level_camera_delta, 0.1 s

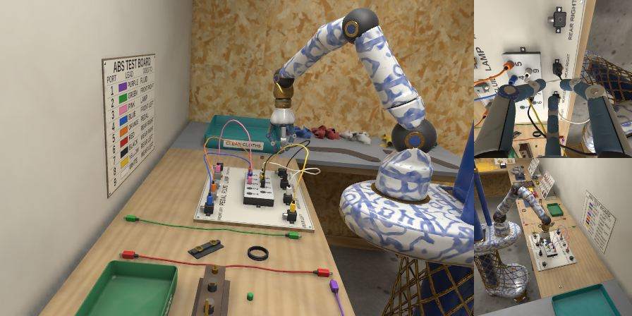R 193 354 1234, 8 100 -5, 85 -10 -52, 27, tips 0 -22 147, 19 11 147, -18 10 147. Base. Camera 516, 2 31 95, 100 -8 0

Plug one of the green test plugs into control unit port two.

R497442482502478504499t500500500i500501500m500500500 B500500500
